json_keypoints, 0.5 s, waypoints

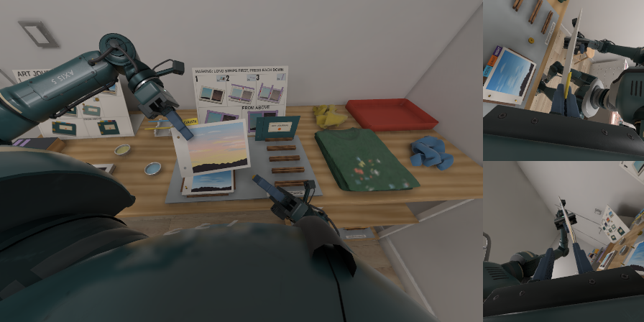R 333 70 179, 3 84 54, 59 42 -69, 36. L 337 269 273, -16 -70 -69, -68 -43 59, 2. Base. Head 22 50. Camera 101 29 537, 60 24 -77, 38 -93 0
{"right": {"points": [329.4, -31.6, 114.7, 316.8, 58.0, 198.3, 349.9, 81.3, 159.5]}, "left": {"points": [356.2, 352.9, 356.4, 329.5, 263.9, 279.6, 344.3, 273.2, 266.7]}, "base": [0.0, 0.0, 0.000], "head": [0.385, 0.872]}

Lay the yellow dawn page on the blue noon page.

{"right": {"points": [329.1, -31.5, 114.9, 316.5, 58.1, 198.5, 349.6, 81.4, 159.7]}, "left": {"points": [330.7, 360.8, 350.7, 299.5, 266.1, 283.2, 311.2, 274.3, 269.2]}, "head": [0.384, 0.871]}
